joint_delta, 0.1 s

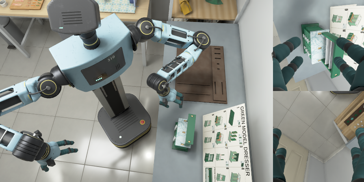R joints 46 103 -27 131 -70 98 125, 315 -355 438, 0 0 -100, 0 100 0, 112, tips 19 -66 131, 19 66 131, -19 66 131, -19 -66 131. L joints 57 54 -72 141 49 -112 -60, 365 212 295, 30 30 -91, 65 63 42, 54, tips 19 35 131, 19 -35 131, -19 -35 131, -19 35 131. Torso joints 864. Base. Camera 606 -94 1261, -38 17 -91, 55 83 -7

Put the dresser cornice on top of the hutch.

done
